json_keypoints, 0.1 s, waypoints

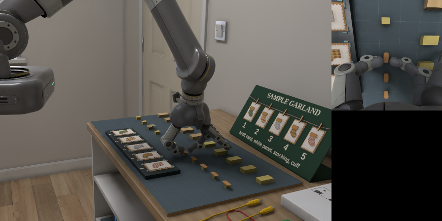R 555 9 25, 0 27 -96, 97 22 6, 13, tips 0 -19 158, 30 125 157, 0 17 160, -30 125 157. Base. Camera 334 -977 427, 15 95 -26, 99 -15 2
{"arm": {"points": [554.8, -23.1, 140.2, 539.0, 5.4, 23.6, 570.8, 12.7, 25.6], "thumb": [0.0, -19.1, 157.7], "index": [30.3, 124.6, 156.9], "middle": [0.0, 16.8, 160.2], "ring": [-30.3, 125.1, 156.7]}, "base": [0.0, 0.0, 0.000]}

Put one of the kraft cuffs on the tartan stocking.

{"arm": {"points": [554.8, -23.0, 141.0, 544.4, 6.8, 24.7, 565.8, 11.6, 26.1], "thumb": [0.0, -17.1, 158.0], "index": [30.3, 124.6, 156.8], "middle": [0.0, 8.5, 160.3], "ring": [-30.3, 125.0, 156.8]}}
